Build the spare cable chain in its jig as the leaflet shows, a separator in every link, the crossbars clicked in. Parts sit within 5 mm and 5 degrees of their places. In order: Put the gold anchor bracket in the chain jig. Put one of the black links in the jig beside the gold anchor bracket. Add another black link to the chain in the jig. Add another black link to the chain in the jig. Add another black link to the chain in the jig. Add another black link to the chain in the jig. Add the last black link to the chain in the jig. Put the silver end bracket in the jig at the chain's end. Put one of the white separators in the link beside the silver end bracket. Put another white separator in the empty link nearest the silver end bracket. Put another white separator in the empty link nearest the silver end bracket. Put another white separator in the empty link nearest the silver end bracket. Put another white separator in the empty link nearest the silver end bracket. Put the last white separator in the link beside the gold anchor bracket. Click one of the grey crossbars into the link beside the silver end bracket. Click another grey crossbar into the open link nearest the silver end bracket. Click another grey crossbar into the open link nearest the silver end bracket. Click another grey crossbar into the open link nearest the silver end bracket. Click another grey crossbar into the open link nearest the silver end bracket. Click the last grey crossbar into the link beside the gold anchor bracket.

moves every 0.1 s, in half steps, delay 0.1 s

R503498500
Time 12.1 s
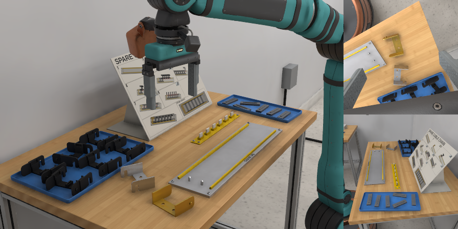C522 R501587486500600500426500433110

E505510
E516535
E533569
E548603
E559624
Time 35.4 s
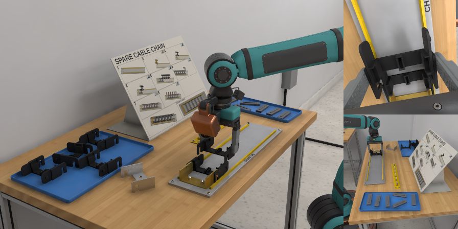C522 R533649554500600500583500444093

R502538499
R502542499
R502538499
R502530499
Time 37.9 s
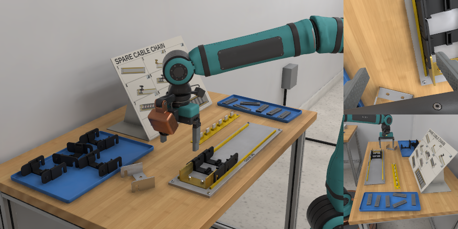C522 R502646553501600499583499444101

R371498499
R372498498
R372498499
R372498499501502502500
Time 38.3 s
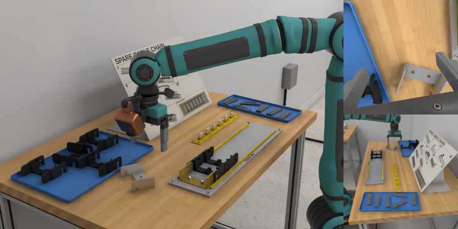C522 R483646553500600500582500443101

R372500499
R377506498
R387514499498502501500
R417522500
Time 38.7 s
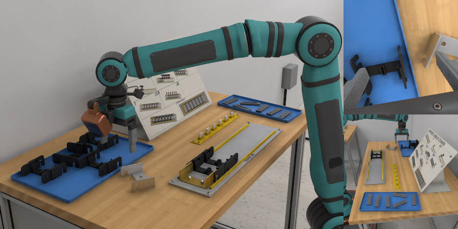C522 R458647553500600500582500442101

R450526502
R481518501
R496508501501500502500
hold
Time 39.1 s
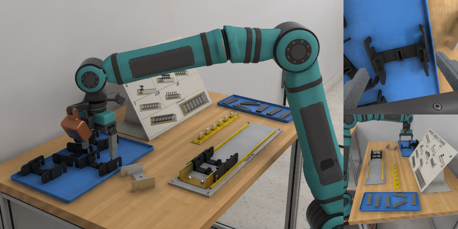C522 R446651553501600499581499441101

hold
R502508499
R503520500
R503534500
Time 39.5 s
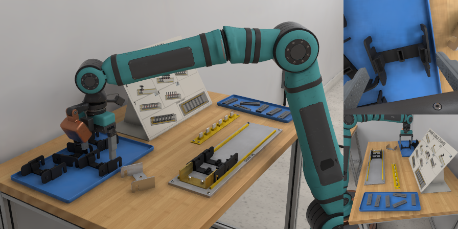C522 R446652553500600500581500441101

R503540500
R504530499
R502516499500500500482
hold
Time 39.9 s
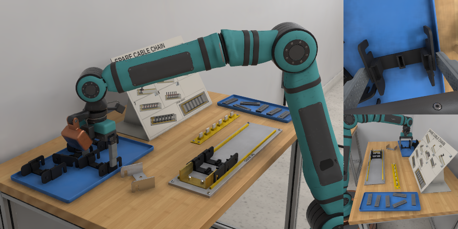C522 R446658553500600500581500441101

R503500500
R503500500
R503498500
R503486500
R503470500
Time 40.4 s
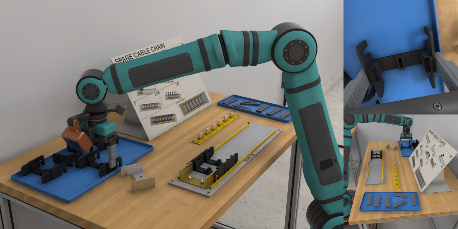C522 R446659553500600500581500442093

R503450500
R508436501501504502500
R537434503501518502500
R572444507500540500500
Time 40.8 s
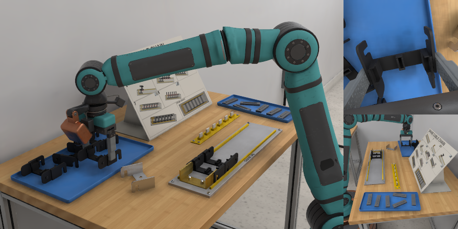C522 R446651553500600500580500440093

R600460512498568501500
R609480516498590501500
R611492516500606500500
R612498514500610500500
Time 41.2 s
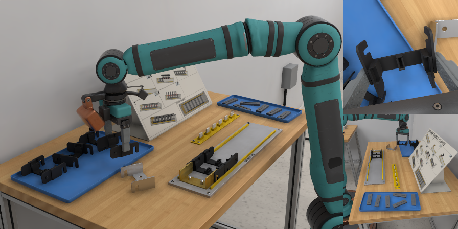C522 R460645555499600500557500418093

R611498513501612498500
R612496515500612500500
R611496515500612500500
R613496514500612500500
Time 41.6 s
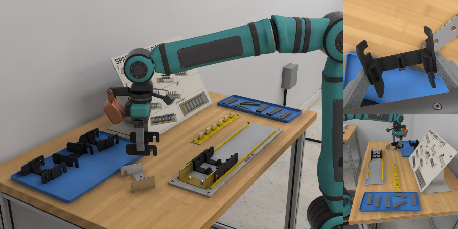C522 R481645558500600500486500401093

R612496514500612500500
R612498515499612498500
R611498516500612500500
R611498514500612500500
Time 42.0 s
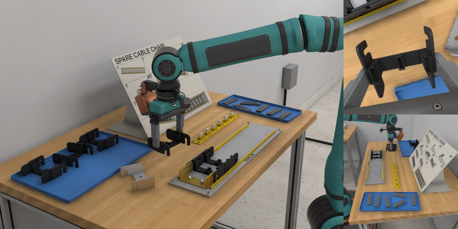C522 R499645560499600500428499431093

R612496514501612498500
R611496515501612498500
R612498515501612498500
R611498515500612500500
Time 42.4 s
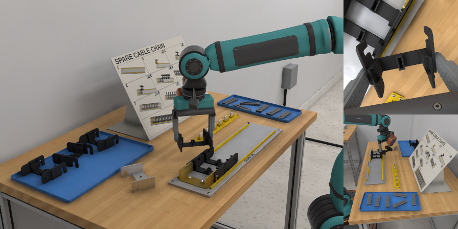C522 R518645563499600500401500490093

R612500514500604500500
R607504514500590500500
R585512511499560498500
R559516508499534498500
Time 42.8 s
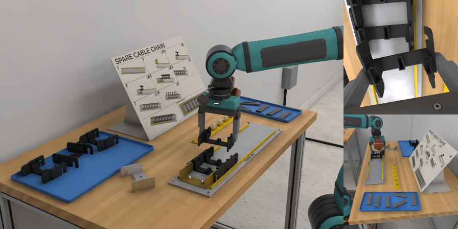C522 R537646566499600500412499548093

R530514503
hold
hold
hold
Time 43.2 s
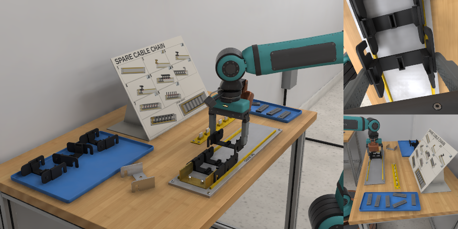C522 R542648566500600500417500556093

hold
hold
hold
R501500497
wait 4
R501500502
R501512502
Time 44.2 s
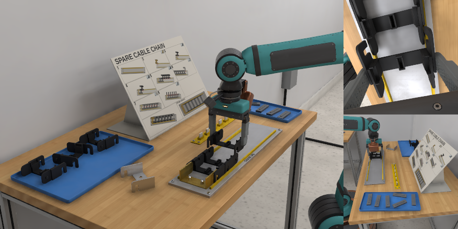C522 R542648566500600500417500556093

R500526500
R502538499
R502542499
R502538499
